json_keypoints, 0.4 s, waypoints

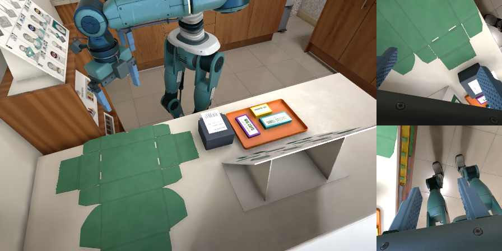R 355 14 319, -1 0 -100, -7 -100 0, 50. L 544 245 333, 0 0 -100, -98 -18 0, 110. Base. Camera 727 688 717, -44 -45 -78, -67 74 -4
{"right": {"points": [356.0, 14.9, 438.7, 357.3, 49.6, 318.5, 352.3, -20.7, 318.8]}, "left": {"points": [543.9, 245.3, 453.2, 480.0, 233.5, 333.2, 608.0, 256.4, 333.2]}, "base": [0.0, 0.0, 0.000]}

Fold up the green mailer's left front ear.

{"right": {"points": [353.3, 57.4, 442.6, 356.4, 91.7, 322.4, 347.5, 21.8, 322.9]}, "left": {"points": [556.6, 240.6, 444.7, 512.8, 192.4, 324.8, 600.7, 288.2, 324.7]}, "base": [0.0, -0.1, 0.000]}
